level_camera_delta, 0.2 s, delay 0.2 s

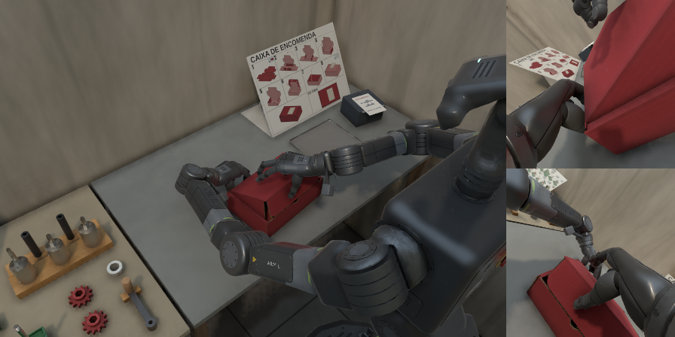R 63 856 787, -39 91 12, -87 -41 28, 86, tips 18 -4 125, 24 98 127, 6 97 125, -10 41 63, -21 40 57. L -36 970 884, 30 93 22, -65 37 -66, 18, tips 15 -30 124, 24 -63 125, 6 -63 126, -10 -41 66, -21 -39 60. Base. Camera 1838, 0 71 71, 100 0 0

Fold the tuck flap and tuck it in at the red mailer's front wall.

R502504504501500503485t497506501i500500500m500500500r500500500l500500500 L501500500500500500501t500500500i501499501m500500500r500500500l500500500 B500500500
